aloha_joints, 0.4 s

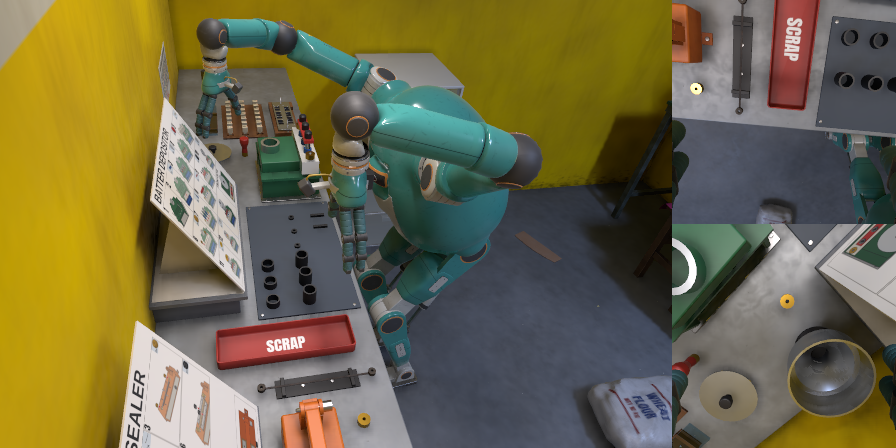R joints 132 56 -77 75 107 -105 4, 569 -152 223, -1 -1 -100, 70 72 -1, 126, tips 0 -75 145, 12 74 147, -12 74 146. L joints 40 132 1 87 -50 104 -81, 393 464 301, 0 0 -100, 0 -100 0, 126, tips 0 75 145, 12 -74 147, -12 -74 147. Torso joints 378. Base. Camera 606 1088 862, -23 -74 -63, -97 25 7
[0.692, 2.298, 0.015, 1.511, -0.881, 1.816, -1.415, 1.00, 0.000, 0.075, 0.145, 0.012, -0.074, 0.147, -0.012, -0.074, 0.147, 2.306, 0.982, -1.340, 1.306, 1.875, -1.832, 0.073, 1.00, 0.000, -0.075, 0.145, 0.012, 0.074, 0.147, -0.012, 0.074, 0.146, 0.378, 0.000, 0.000, 0.000]

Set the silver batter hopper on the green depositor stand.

[0.693, 2.298, 0.014, 1.511, -0.881, 1.816, -1.414, 1.00, 0.000, 0.075, 0.145, 0.012, -0.074, 0.147, -0.012, -0.074, 0.147, 2.234, 0.845, -1.361, 1.013, 1.774, -1.778, -0.136, 1.00, 0.000, -0.075, 0.146, 0.012, 0.074, 0.147, -0.012, 0.074, 0.146, 0.378, 0.000, 0.000, 0.000]
